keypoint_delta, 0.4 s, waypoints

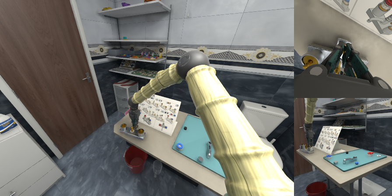R -103 636 630, -1 100 1, 93 1 -36, 8. Base. Camera 702, 0 51 86, 100 0 0

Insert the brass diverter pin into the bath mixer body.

R499500499464500517541501487 B500500500
